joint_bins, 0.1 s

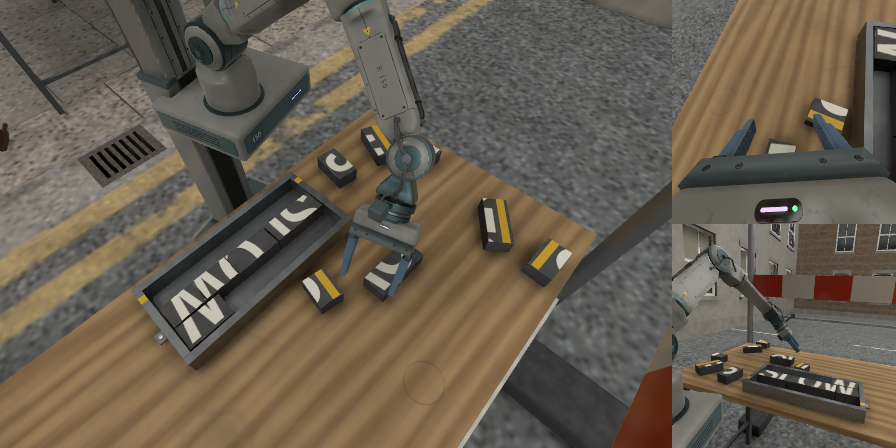R joints -1 50 -30 85 -26 38 91, 621 -329 105, 2 -65 -76, -100 -3 0, 83. Torso joints 542. Base. Camera 715 -597 698, -28 48 -83, 88 47 -2

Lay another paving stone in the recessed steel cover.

124 134 128 117 135 145 138 186 128 128 128 128
